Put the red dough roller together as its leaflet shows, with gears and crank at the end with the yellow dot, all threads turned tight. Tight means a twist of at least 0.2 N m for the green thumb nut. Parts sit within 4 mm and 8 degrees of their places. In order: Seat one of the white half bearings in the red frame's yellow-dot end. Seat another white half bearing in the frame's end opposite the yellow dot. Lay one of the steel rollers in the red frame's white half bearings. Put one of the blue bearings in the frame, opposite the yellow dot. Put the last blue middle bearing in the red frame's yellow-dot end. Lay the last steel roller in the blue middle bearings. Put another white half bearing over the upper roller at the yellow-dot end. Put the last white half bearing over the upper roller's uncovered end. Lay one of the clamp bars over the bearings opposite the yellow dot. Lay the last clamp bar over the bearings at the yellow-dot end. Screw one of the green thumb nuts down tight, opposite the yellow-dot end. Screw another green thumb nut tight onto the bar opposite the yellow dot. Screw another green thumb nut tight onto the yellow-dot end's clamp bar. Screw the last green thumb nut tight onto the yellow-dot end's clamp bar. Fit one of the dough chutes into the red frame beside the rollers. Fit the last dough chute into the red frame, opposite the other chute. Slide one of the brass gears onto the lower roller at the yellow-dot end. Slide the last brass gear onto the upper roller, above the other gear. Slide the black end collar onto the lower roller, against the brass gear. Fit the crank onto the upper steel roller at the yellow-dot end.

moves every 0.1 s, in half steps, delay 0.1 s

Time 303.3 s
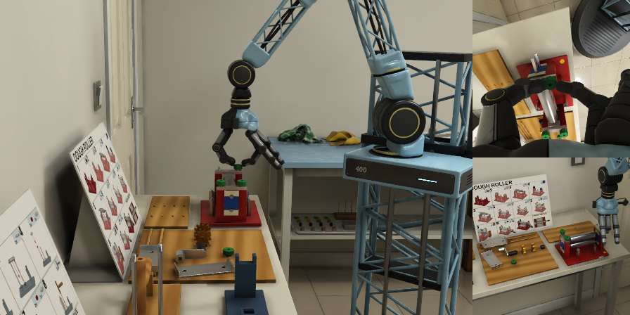C513 R502607698499600500598501478019t500476659i530624657m500518660r470624657e581452702

R501500498500486500500t500503498m500497498
R500500500500486500500t500505498i500497503m500496497r500498501
R500502500500484500500t500506498i500495504m500495497r500497502e496502512
R500502500500484500500i500493506m500494497r500497503e497502525
R500500500500488500500t500506497i500493505m500492496r500494505
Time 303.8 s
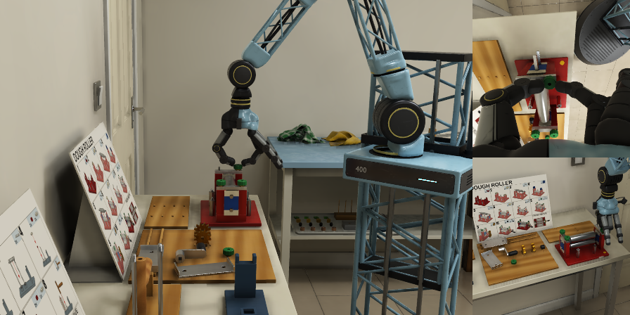C513 R502607698499600500600501496018t500476658i530621660m500517660r470622659e581452703

Ri500494504r500493506e497502515
hold
Rt500507497i500497503m500490495r500496503
hold
R501500498500514500500t500508496i500496503m500488494
